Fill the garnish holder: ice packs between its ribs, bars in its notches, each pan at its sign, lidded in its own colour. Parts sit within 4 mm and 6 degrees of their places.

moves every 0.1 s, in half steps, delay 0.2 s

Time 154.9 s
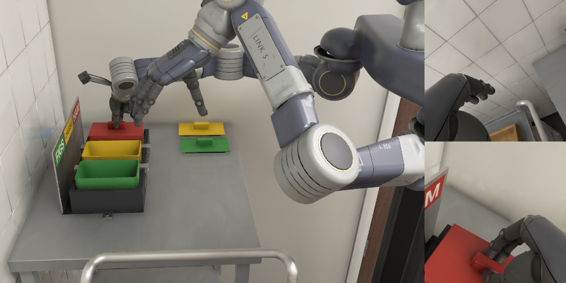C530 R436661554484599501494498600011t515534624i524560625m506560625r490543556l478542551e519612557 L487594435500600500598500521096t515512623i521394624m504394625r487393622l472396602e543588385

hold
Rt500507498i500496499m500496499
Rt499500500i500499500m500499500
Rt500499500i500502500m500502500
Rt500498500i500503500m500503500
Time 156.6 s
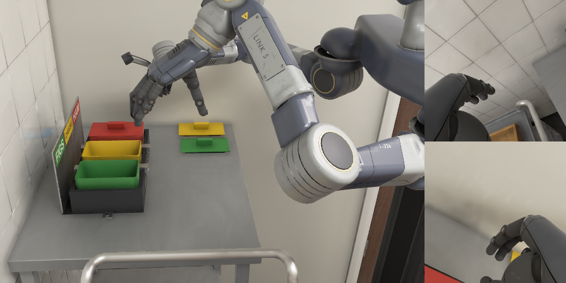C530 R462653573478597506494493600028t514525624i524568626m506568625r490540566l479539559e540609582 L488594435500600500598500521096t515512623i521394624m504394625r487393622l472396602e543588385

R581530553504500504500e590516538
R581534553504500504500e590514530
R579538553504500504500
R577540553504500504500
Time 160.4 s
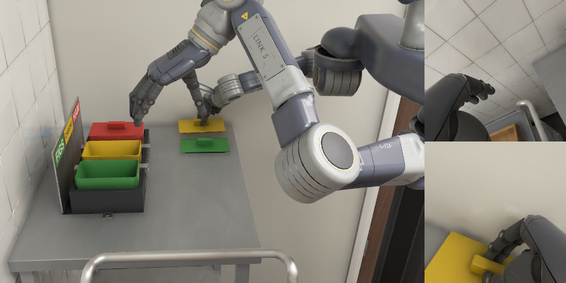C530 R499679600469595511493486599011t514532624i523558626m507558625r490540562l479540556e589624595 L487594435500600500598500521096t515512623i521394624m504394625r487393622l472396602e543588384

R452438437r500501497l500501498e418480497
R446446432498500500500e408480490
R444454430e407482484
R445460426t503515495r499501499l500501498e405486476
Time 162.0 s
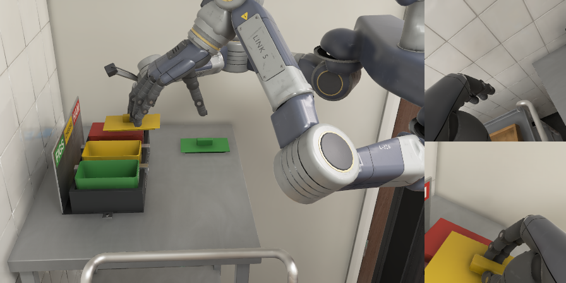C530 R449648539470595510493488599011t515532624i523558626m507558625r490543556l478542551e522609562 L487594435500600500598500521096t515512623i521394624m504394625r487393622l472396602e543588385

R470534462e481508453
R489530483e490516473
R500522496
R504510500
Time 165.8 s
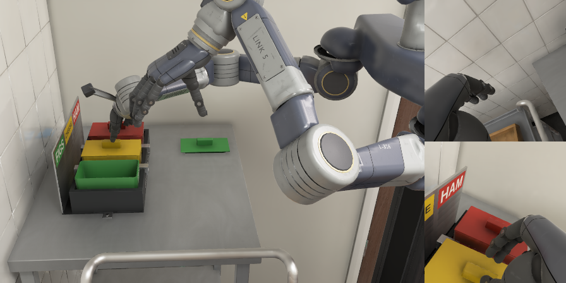C530 R441654528471595511494487599026t515525624i523566626m507566625r490542558l478541553e515613547 L487594435500600500598500520096t515512623i521394624m504394625r487393622l472396602e543588384

R582506561496500494500r500500504l500500502e547498581
R582512561494500494500r500500502l500500502e553470582
R582516559494500494500r500500502l500499502e558452572
R582520557496500494500r500500502l501499503e562444564
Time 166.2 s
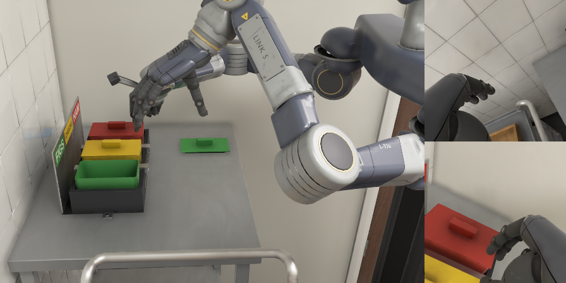C530 R457654541474596508494490599029t515525624i523569626m507569625r490541563l478540556e523611564 L487594435500600500598500521096t515512623i521394624m504394625r487393622l472396602e543588384

R582524557496500494500r500500502e566456558
R582526557494500494500r500499501e571482555
R582528557494500494500
R580530557497500492500
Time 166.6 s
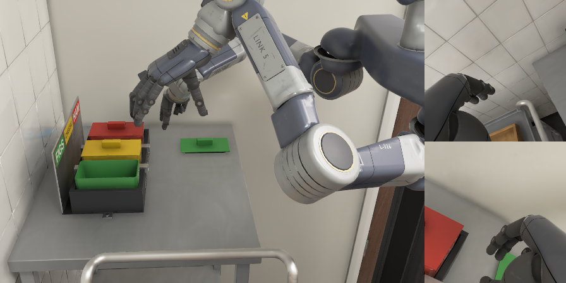C530 R475659554478597504493494600029t515525624i523569626m507569625r490541566l479539559e538601580 L488594435500600500598500521096t515512623i521394624m504394625r487393622l472396602e543588385

R579532555496500494500e578510539
R577534551496500494500e584506537
R569540545496500494500e576510529
R556542536496500496500e557514516
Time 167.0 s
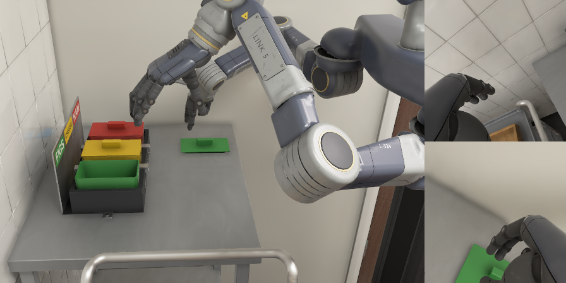C530 R492666567483598501493498600029t515525624i523569626m507569625r490540566l479539560e556602591 L487594436500600500598500520096t515512623i521394624m504394625r487393622l472396602e543588385

R533536520
R514528507
R504516500
hold
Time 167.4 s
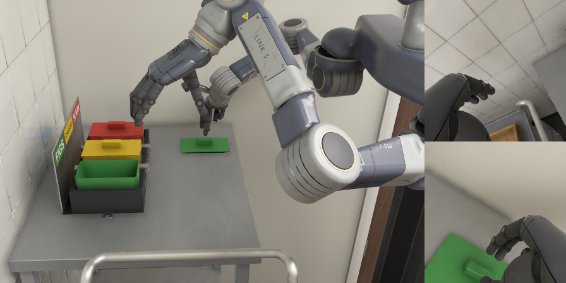C530 R502675573485599498493500600029t515525624i523569626m507569625r490540566l479539560e570605595 L488594435500600500598500521096t515512623i521394624m504394625r487393622l472396602e543588385

R502498498
hold
R504500498
R502508500
R502516500
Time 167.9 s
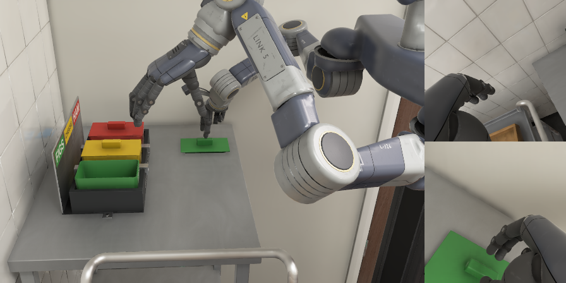C530 R502676573485599499493500600029t515525624i523569626m507569625r490540566l479539560e570606596 L487594435500600500598500521096t515512623i521394624m504394625r487393622l472396602e543588385

R502522498
R502526498
R502522500
R502514498
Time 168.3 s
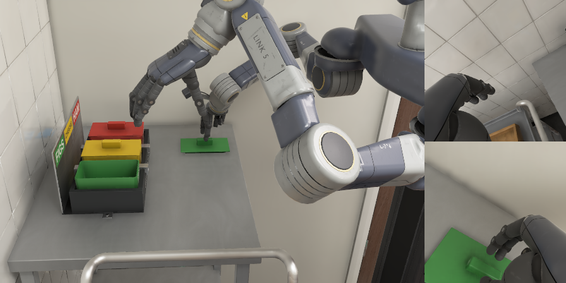C530 R502680574485599499493500600029t515525624i523569626m507569625r490540566l479539560e569608595 L487594435500600500598500520096t515512623i521394624m504394625r487393622l472396602e543588385

R502506498e492500497
hold
hold
hold
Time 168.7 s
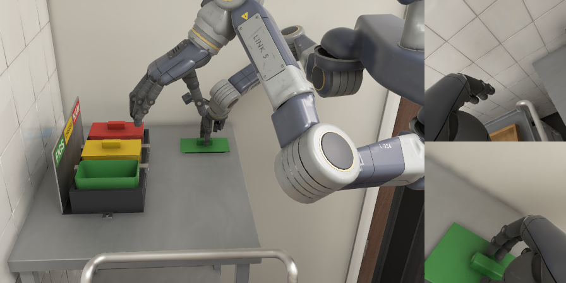C530 R502684574485599499493500600029t515525624i523569626m507569625r490540566l479539560e569610595 L487594435500600500598500520096t515512623i521394624m504394625r487393622l472396602e543588385

Rt500505500i500494500m500496500
Ri500493500m500495500
Rt500505500i500493500m500495500
Rt500504500i500493499m500495500
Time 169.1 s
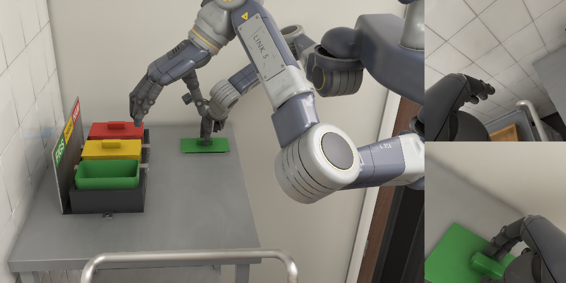C530 R502684574485599499493500600024t515527624i524566626m507567625r490540566l479539560e569610595 L487594435500600500598500521096t515512623i521394624m504394625r487393622l472396602e543588384

Rt500504500i500493500m500495500
Rt500505500i500496500m500495500
Rt500500499i500500499m500495500
Rt500503499i500496498m500499499
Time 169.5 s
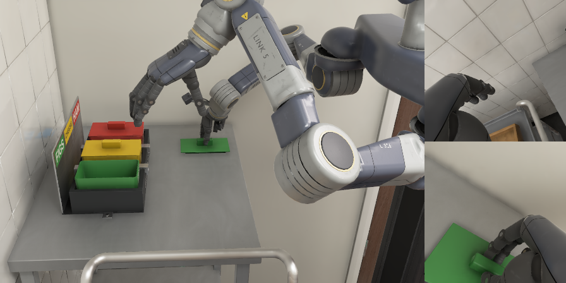C530 R502684574485599499493500600014t515531625i524559626m507560626r490540566l479539560e569610595 L487594435500600500598500521096t515512623i521394624m504394625r487393622l472396602e543588384

Rt501509497i499493498m499497498r500500499l500501499
Rt501515496i499491498m499496497r500500497l500500498
R502496500t502518495i498491498m499494498l501500497
R502480498i498491497r500500497l501500497
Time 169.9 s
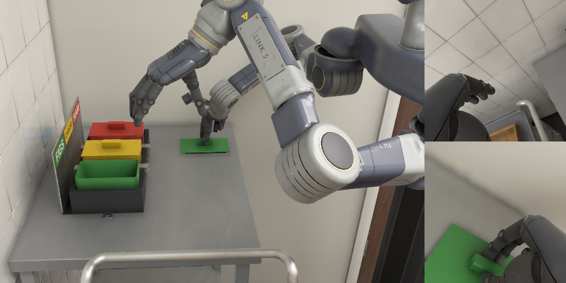C530 R502684574485599499493500600012t515531624i524558626m506559625r490540565l479539559e569610595 L487594435500600500598500521096t515512623i521394624m504394625r487393622l472396602e543588384

R498462494t502516495m500494497r500500497
R487440479502500500500r500500497l500500498e478472495 Le500500500
R477426458m500493497r500500497l500500498e457468489
R462430437e433476480
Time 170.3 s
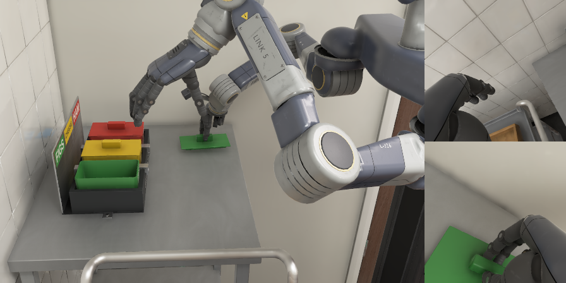C530 R502678573485599499493500600011t514532624i524557626m506559625r490540561l479539556e569608595 L487594435500600500598500521096t515512623i521394624m504394625r487393622l472396602e543588384

R451440427r500501497l500501498e416478469
R445448420e407456454
R443454420e408446442
R441458420t503516495r499501499l500501499e416462438
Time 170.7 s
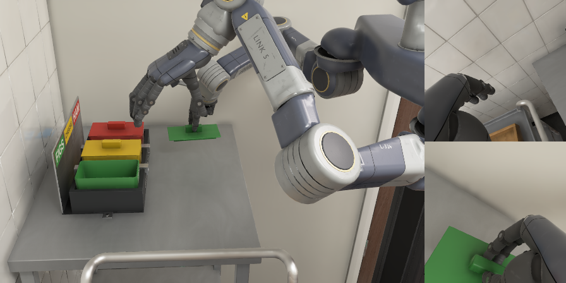C530 R492664559485599499493500600011t514532624i524557626m507559625r490540558l479540553e555602591 L487594435500600500598500521096t515512623i521394624m504394625r487393622l472396602e543588384

R439462418e420484435
R437466418e424496431
R435470420r500501499l500501499e431484421
R435474420500498502500e439470414
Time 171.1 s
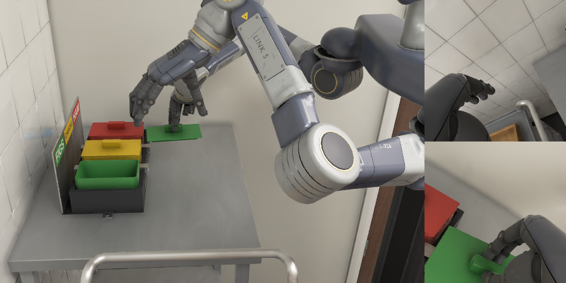C530 R478655541486599499493500600011t514532624i524557626m507559625r490541557l478541552e536594577 L487594435500600500598500521096t515512623i521394624m504394625r487393622l472396602e543588384

R433476420e446472408
R431480419e450488405
R429484421
R427490423
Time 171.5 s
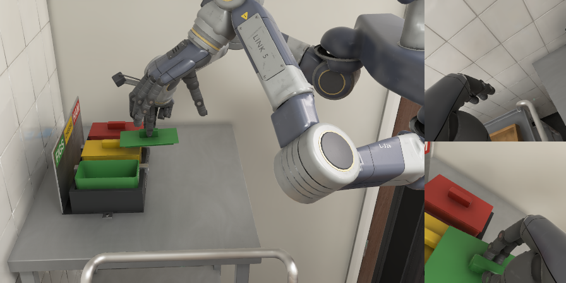C530 R463650523485599499493499600011t515532624i524557626m507559625r490542556l478542551e522589558 L487594435500600500598500521096t515512623i521394624m504394625r487393622l472396602e543588384

R429500425
R436516434
R447530449
R470536472
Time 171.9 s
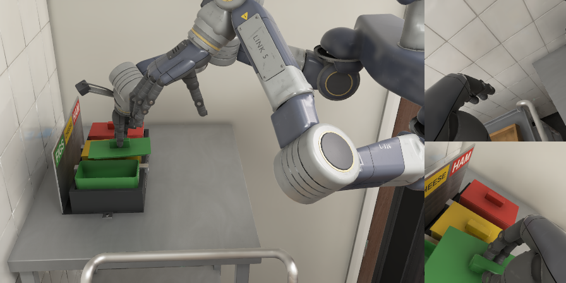C530 R446649505486599499493500600011t515532624i524557626m507559625r490542556l478542551e513592535 L487594435500600500598500521096t515512623i521394624m504394625r487393622l472396602e543588384

R491532491e498516474
R502518502e499508492
R504504504
hold
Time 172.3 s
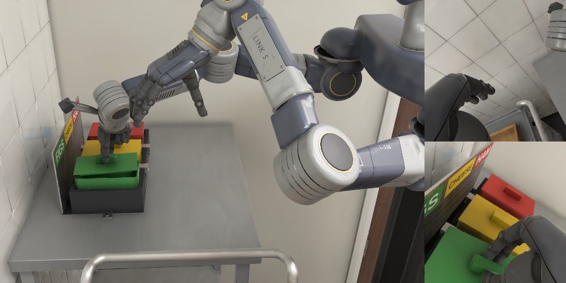C530 R440656499485599500492499600011t515532624i524557626m507559625r490542556l478542551e511598522 L487594435500600500598500520096t515512623i521394624m504394625r487393622l472396602e543588384

hold
R504500500504504500500
R506502500506508502500t504516495r500501499
R504500500504506502500
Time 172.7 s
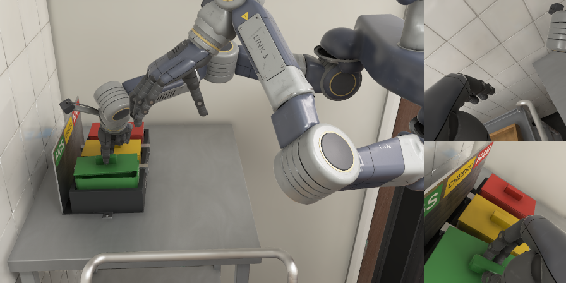C530 R440657500485599500493499600011t515532624i524557626m507559625r490542556l478542551e511599522 L487594435500600500598500521096t515512623i521394624m504394625r487393622l472396602e543588385

R504498500502502500500
R504498502
hold
hold
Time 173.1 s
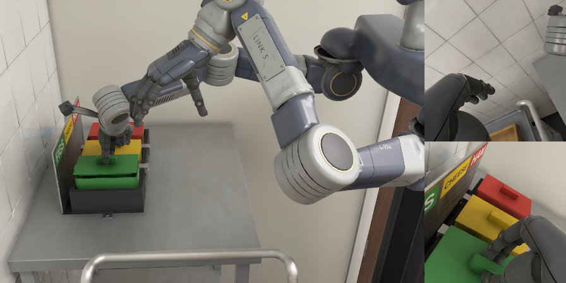C530 R441657500484599503496496600011t515532624i524557626m507559625r490543556l478542551e511600520 L487594435500600500598500521096t515512623i521394624m504394625r487393622l472396602e543588384

hold
hold
R504500502
hold
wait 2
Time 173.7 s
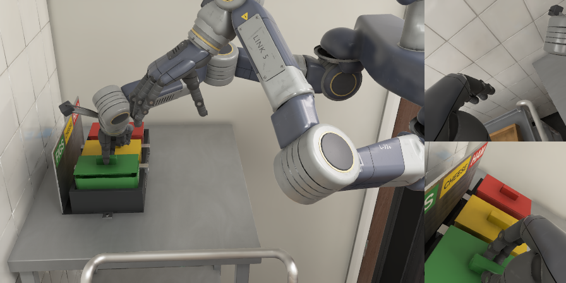C530 R441657500484599503496496600011t515532624i524557626m507559625r490543556l478542551e511600520 L487594435500600500598500521096t515512623i521394624m504394625r487393622l472396602e543588384

R504500498508498501500
R504502496516496501500
R504504496512496501500
R502506496
R502506496
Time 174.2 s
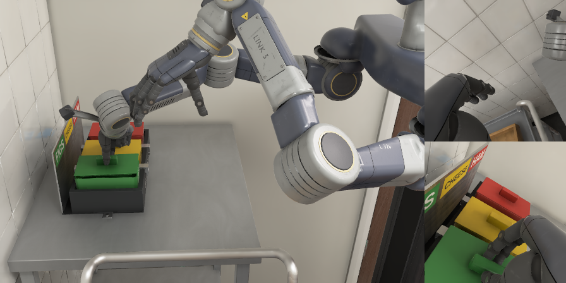C530 R441658500484598509495490599011t515532624i524557626m507559625r490543556l478542551e511601518 L487594435500600500598500521096t515512623i521394624m504394625r487393622l472396602e543588384

R504502496
R504502500494500500500
R504504504490500499500
R504504506490500501500
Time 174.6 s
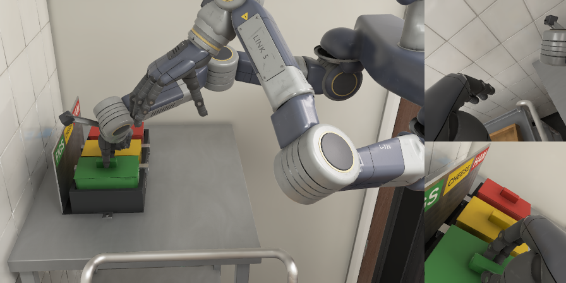C530 R441659499484598510494488599011t516532625i524558626m507558625r490543556l478542551e511602516 L487594435500600500598500521096t515512623i521394624m504394625r487393622l472396602e543588384

R502504506492500501500
R502502504496500500500
hold
hold
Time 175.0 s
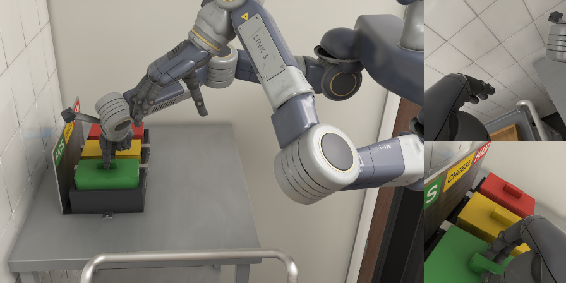C530 R441661500484599504494495600011t516532625i524558626m507558625r490543556l478542551e511601521 L487594435500600500598500521096t515512623i521394624m504394625r487393622l472396602e543588384

hold
Rt501512497i498492498m499495498
R504498500t500504499i499497499m500498499
Rt500499500i500501500m500501500
R504496500t500498500i500502500m500502500
R502484500t501497500i500503500m500503500
R506470500t501496500i500504500m500504500
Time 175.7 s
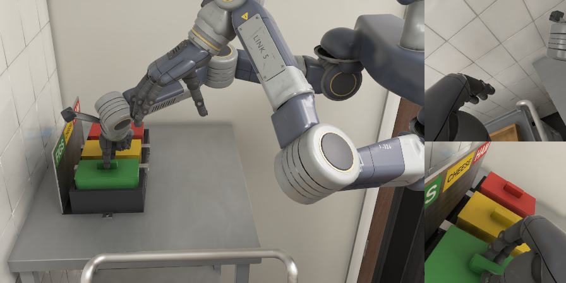C530 R441661500484599503494496600013t515531625i524558626m507559625r490543556l478542551e511601521 L488594435500600500598500521096t515512623i521394624m504394625r487393622l472396602e543588384

R520458501t500494500i500510499m500508500r500498504l501498502e503470510
R538454502t499497500i500508499r500499503l501497503
R566462506r500498507l500499504
R590478508i499501500r500499504l500499503
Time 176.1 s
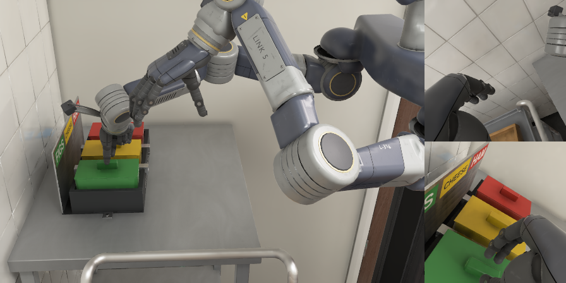C530 R442655500484599503494496600023t516526625i524564626m507564625r490542556l478541551e511598523 L487594435500600500598500520096t515512623i521394624m504394625r487393622l472396602e543588384

R598490508e517460553
R598498506r500500502l500500502e520450537
R590502504r500500502l501500502e518458527
R578506503r500500502e513476521
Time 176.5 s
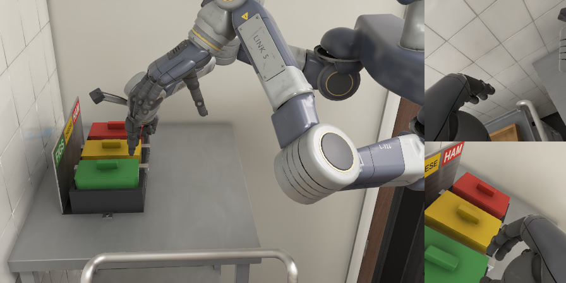C530 R459649501483599503494496600029t515525625i524569626m507569625r490540562l478539556e514589535 L488594435500600500598500520096t515512623i521394624m504394625r487393622l472396602e543588384

R558506504r500500502l501500502e507492516
R538504502r500500502l500500502e503500510
R520502501e500502502
Re498502498
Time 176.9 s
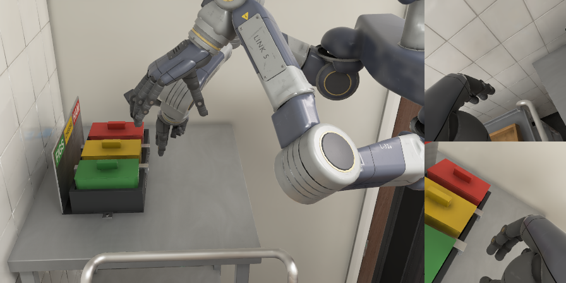C530 R476650503483599503494496600029t515525625i523569626m507569625r490540565l479539558e517583541 L488594435500600500598500521096t515512623i521394624m504394625r487393622l472396602e543588384

hold
hold
hold
hold
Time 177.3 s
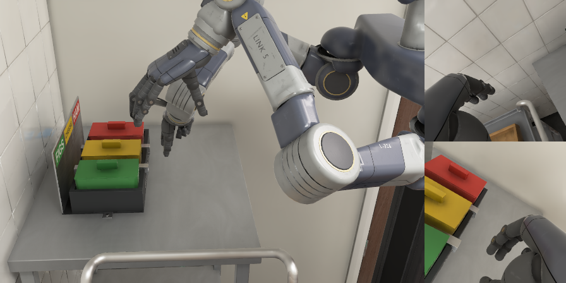C530 R478651503484599503494496600029t515525625i523569626m507569625r490540566l479539559e517583542 L487594435500600500598500520096t515512623i521394624m504394625r487393622l472396602e543588384

R502498498
hold
hold
R502498500
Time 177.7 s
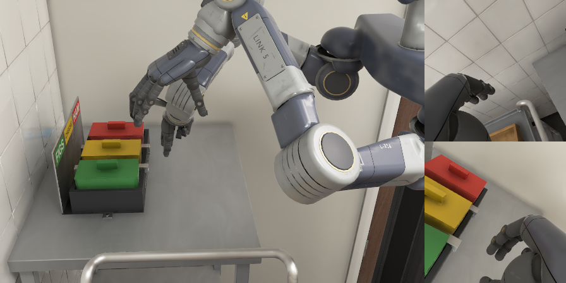C530 R478651503484599503494496600029t515525625i523569626m507569625r490540566l479539559e517583542 L487594435500600500598500521096t515512623i521394624m504394625r487393622l472396602e543588384

hold
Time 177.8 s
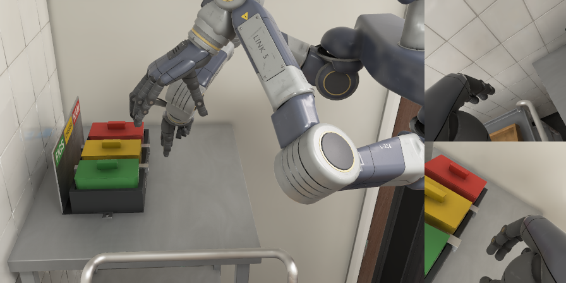C530 R478651503484599503494496600029t515525625i523569626m507569625r490540566l479539559e517583542 L487594435500600500598500521096t515512623i521394624m504394625r487393622l472396602e543588384

hold
hold
hold
hold
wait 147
done
